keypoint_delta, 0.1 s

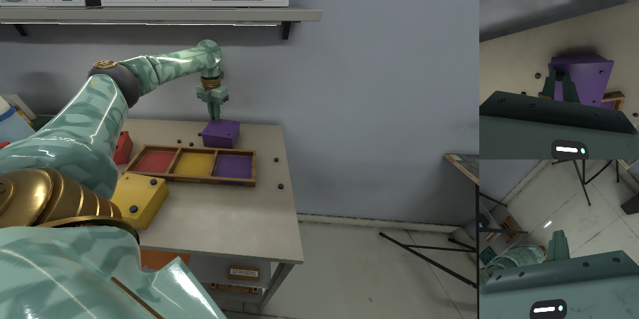R 516 290 -302, 27 86 43, 84 1 -54, 0. L -99 336 609, -1 100 1, 86 1 -51, 15. Base. Head 42 43. Camera 413, 0 68 73, 100 0 0

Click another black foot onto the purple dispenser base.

R500500500 L499505500491501501510501499 E499500
